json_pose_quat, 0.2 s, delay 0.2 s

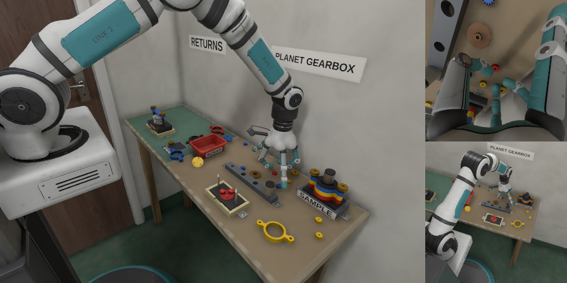R 647 -141 33, -1 0 -100, 94 -34 -1, 26, tips 0 -21 133, 109 -35 133, 12 17 133, -12 17 133, -111 -36 131. Base. Camera 106 -549 511, 49 72 -50, 82 -57 -2
{"arm": {"position": [0.647, -0.141, 0.033], "rotation": [0.003, -0.818, -0.575, 0.002], "gripper": 0.026, "thumb": [0.000, -0.021, 0.133], "index": [0.109, -0.035, 0.133], "middle": [0.012, 0.017, 0.133], "ring": [-0.012, 0.017, 0.133], "little": [-0.111, -0.036, 0.131]}, "base": [0.000, 0.000, 0.000]}

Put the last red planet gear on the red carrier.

{"arm": {"position": [0.645, -0.142, 0.020], "index": [0.111, -0.036, 0.130], "middle": [0.013, 0.018, 0.133], "little": [-0.113, -0.037, 0.129]}}
